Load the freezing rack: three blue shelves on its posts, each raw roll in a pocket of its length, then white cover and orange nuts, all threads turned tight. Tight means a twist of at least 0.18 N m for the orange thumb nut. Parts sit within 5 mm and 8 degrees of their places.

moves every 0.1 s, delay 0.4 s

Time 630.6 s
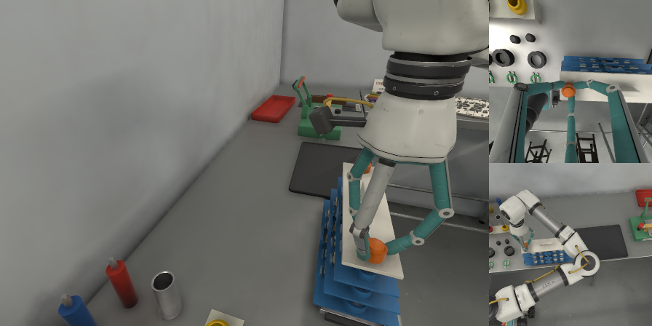C531 R541567305503600499579499561022t500481697i511507697m483512699e613515348

R497500498502571500500t499517495i482490493m520471488
R496500498502571500500
R496500498502571500500e505499500
R495500499503571499500i480490492m520470488e502497500
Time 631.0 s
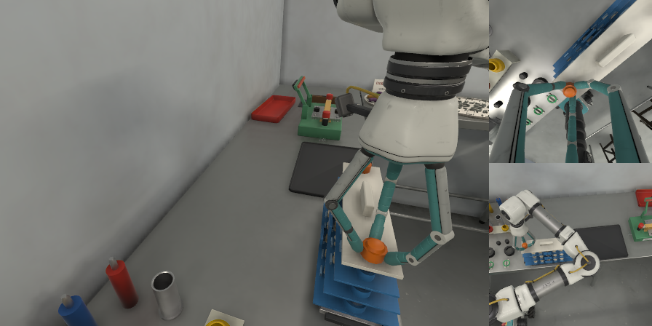C531 R541567305503600498599496486023t500483697i513508697m485515699e613515348

R495500499503571499500e502497500
R495500500503571499500e502498500
R495500501502571500500t500516495i478492492m518470489e506499500
R496500501502571500500e506499500
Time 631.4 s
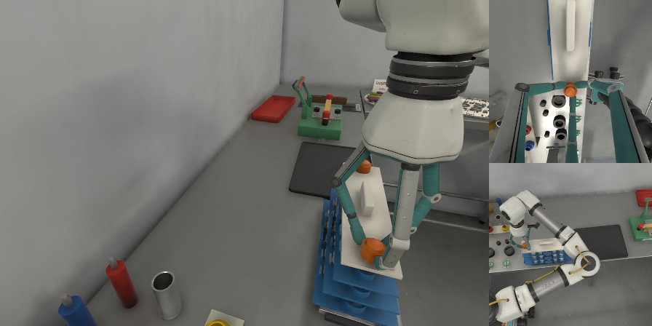C531 R542567304503600498558497419023t500483697i514508698m485515699e614515348

R496501502502568500500t500512496i483495494m517483492e506500500
R496501502502552500500t500505499i494498498m504492498e504500500
R497501503502532500500t500501500i500501500m499500500
R500500501502511502500t500499500i499502500m496500501
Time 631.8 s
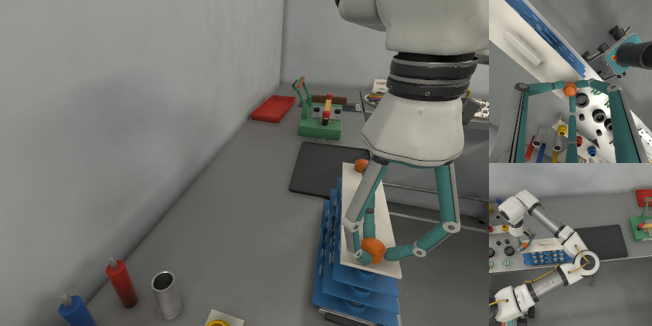C531 R541567304503600498482499402023t500482698i515507698m487514698e613514348

R503500498502494503500i498503500m495501501
R504500496501471503500t500498499i498501499m496501500
R503499497501451502500t500498500i498501499m497501500
R501499498500437501500t500499500m498501500
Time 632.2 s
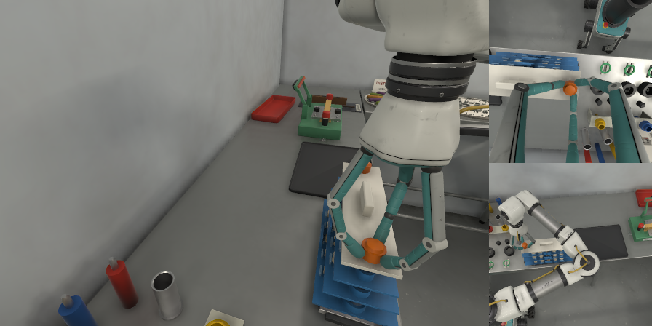C531 R541567304503600498427501431026t500480698i519506698m489514698e614514348

R501499498500431500500e504500500
R501499498500430500500t500501500
R501498498501430500500
R500499498500430500500t500498501i503501501m497499501
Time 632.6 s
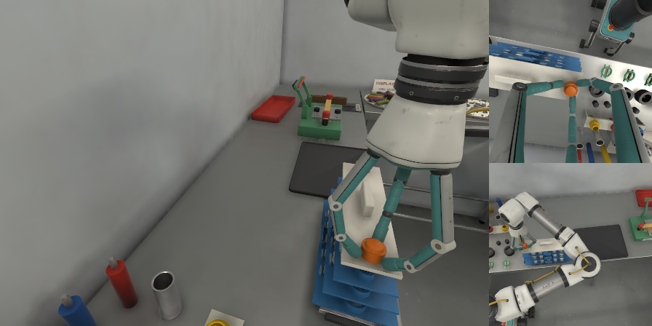C531 R541567304500600500445500416031t500478698i518510698m484515699e615514348

R500499498500429500500t500497501i503502501m496498500
R500499499500429500500t500497501i503502501m496498500
R500498499500429500500t500498501i502502501m498499500e503500500
R501499498500430500500
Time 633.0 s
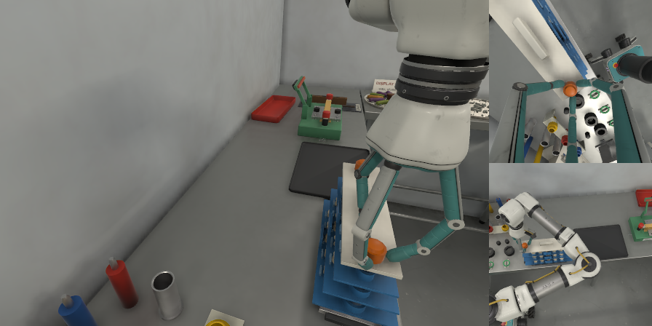C531 R542567304500600500521500402031t500479698i518510698m483516699e616514348

R501499498500430500500t500499500
R500499498500430501500m499499500
R500499499500430501500
R500499499500430500500e503502500
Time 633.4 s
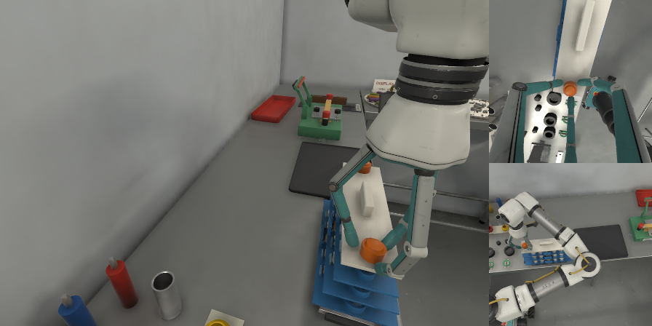C531 R542567304500600500585500448037t500475699i521512699m479514699e615515348

R500498499500429500500
R500498499500429500500
R501499498500429500500
R501499498500430500500e504500500
